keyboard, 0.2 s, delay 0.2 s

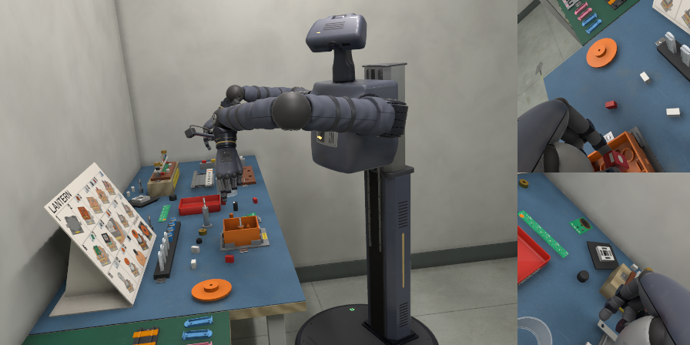R -206 363 1808, 0 100 0, -97 0 -25, 20, tips 15 23 124, 15 72 125, 6 44 74, -10 40 66, -21 39 59. L -135 405 1277, -5 98 20, -9 -21 97, 4, tips 15 -33 124, 16 -59 126, 7 -45 63, -10 -42 56, -22 -42 51. Base. Camera 555, -2 26 97, 100 9 0

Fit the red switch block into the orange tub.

R> x1 L> d1 f24 s1 x4
